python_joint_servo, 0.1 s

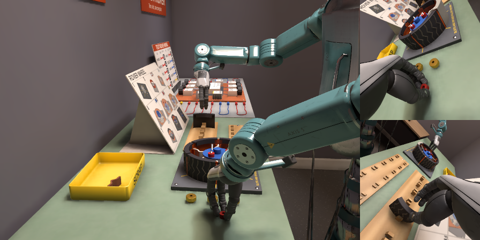R joints 51 46 -33 64 92 -92 -86, 494 -358 93, 0 0 -100, 1 100 0, 24, tips 15 27 125, 24 66 125, 7 66 125. L joints 61 67 -92 103 87 -25 -29, 414 276 4, 1 0 -100, -57 83 0, 8, tips 16 -35 124, 24 -59 126, 6 -57 125. Torso joints 340. Base. Camera 421 888 387, 13 -95 -27, -99 -13 -2
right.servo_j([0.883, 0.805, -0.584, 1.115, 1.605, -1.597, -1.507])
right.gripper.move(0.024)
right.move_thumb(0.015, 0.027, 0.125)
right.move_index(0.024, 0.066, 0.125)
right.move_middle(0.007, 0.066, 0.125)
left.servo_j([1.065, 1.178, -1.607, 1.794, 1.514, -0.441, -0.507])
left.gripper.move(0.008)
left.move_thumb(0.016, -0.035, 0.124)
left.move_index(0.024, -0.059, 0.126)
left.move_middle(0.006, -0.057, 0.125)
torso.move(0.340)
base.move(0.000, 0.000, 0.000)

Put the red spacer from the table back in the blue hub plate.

right.servo_j([0.882, 0.805, -0.584, 1.116, 1.606, -1.597, -1.507])
right.move_thumb(0.015, 0.028, 0.125)
right.move_index(0.023, 0.067, 0.125)
left.servo_j([1.093, 1.220, -1.591, 1.873, 1.395, -0.469, -0.323])
left.gripper.move(0.000)
left.move_thumb(0.017, -0.046, 0.120)
left.move_index(0.023, -0.051, 0.124)
left.move_middle(0.006, -0.051, 0.123)
